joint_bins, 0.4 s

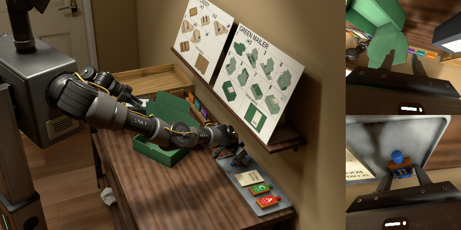R joints 48 21 -30 30 -25 -35 50, 741 -417 802, 52 -11 -85, 20 98 0, 59. L joints 22 14 -21 105 -57 -51 59, 566 69 946, 58 -51 -64, 59 80 -11, 45. Torso joints 840. Base. Camera -451 -1229 1969, 57 61 -55, 72 -69 0

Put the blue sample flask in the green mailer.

128 128 128 129 127 127 128 30 128 128 128 128 128 128 128 103 128 128 128 128
